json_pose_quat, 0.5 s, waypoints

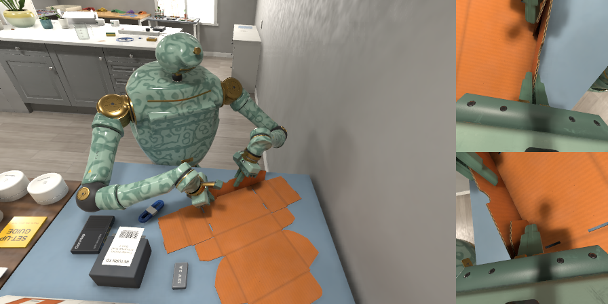R 444 -11 33, -10 49 -87, 91 -31 -28, 0. L 428 109 48, 0 -43 -90, -100 5 -2, 2. Base. Camera 922 -243 690, -66 41 -63, 49 87 5
{"right": {"position": [0.444, -0.011, 0.033], "rotation": [0.241, -0.804, -0.535, -0.098], "gripper": 0.000}, "left": {"position": [0.428, 0.109, 0.048], "rotation": [0.152, 0.669, -0.710, 0.159], "gripper": 0.002}, "base": [0.000, 0.000, 0.000]}

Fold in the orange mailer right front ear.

{"right": {"position": [0.454, -0.019, 0.058], "rotation": [0.229, -0.833, -0.495, -0.095]}, "left": {"position": [0.427, 0.108, 0.040], "rotation": [0.161, 0.670, -0.708, 0.154], "gripper": 0.000}}
